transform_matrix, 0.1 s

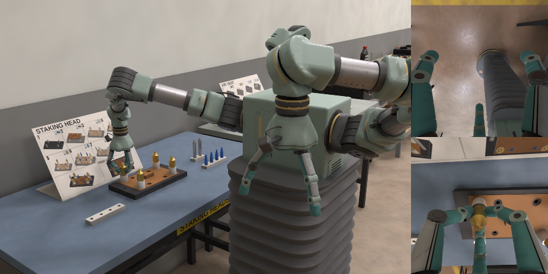R 135 -691 78, 0 0 -100, -85 52 0, 21, tips 0 -20 144, 15 10 144, -15 9 144. L 486 229 366, 0 0 -100, 51 -86 0, 142, tips 0 82 147, 71 -41 147, -71 -41 147. Base. Camera 1139 570 698, -74 -61 -30, -63 77 -2
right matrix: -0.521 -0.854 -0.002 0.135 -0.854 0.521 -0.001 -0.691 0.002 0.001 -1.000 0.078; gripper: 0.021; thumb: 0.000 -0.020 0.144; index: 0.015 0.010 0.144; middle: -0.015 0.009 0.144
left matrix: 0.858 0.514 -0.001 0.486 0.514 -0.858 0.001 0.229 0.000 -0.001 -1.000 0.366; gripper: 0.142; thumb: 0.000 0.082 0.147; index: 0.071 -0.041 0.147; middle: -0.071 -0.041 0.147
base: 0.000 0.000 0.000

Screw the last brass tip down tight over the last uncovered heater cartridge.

right matrix: -0.880 -0.476 0.001 0.136 -0.476 0.879 -0.007 -0.691 0.002 -0.007 -1.000 0.078; gripper: 0.006; thumb: 0.000 -0.008 0.139; index: -0.001 -0.001 0.135; middle: 0.000 -0.001 0.135
left matrix: 0.858 0.514 0.001 0.486 0.514 -0.858 0.000 0.229 0.000 0.000 -1.000 0.366
